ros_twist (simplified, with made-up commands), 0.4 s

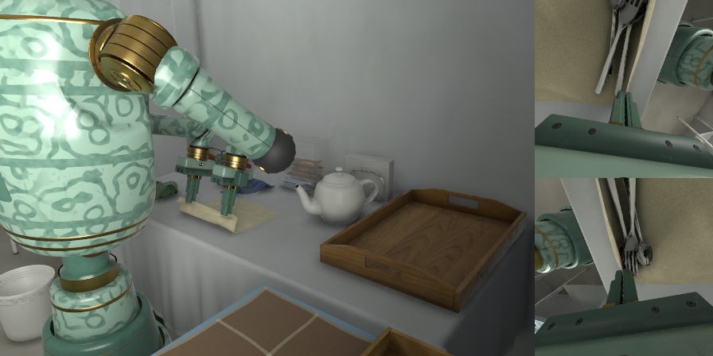R 360 -70 53, -33 0 -94, 94 0 -33, 2. L 361 90 52, -32 0 -95, -95 0 32, 2. Base. Camera -334 -904 495, 68 66 -31, 68 -73 -5

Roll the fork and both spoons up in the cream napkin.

right_twist: {linear: {x: 0.044, y: -0.001, z: -0.006}, angular: {x: 0.00, y: 0.27, z: 0.00}}
right_gripper: {position: 0.000}
left_twist: {linear: {x: 0.049, y: 0.001, z: -0.002}, angular: {x: 0.00, y: 0.27, z: 0.00}}
left_gripper: {position: 0.000}
cmd_vel: {linear: {x: 0.000, y: 0.000}, angular: {z: 0.000}}
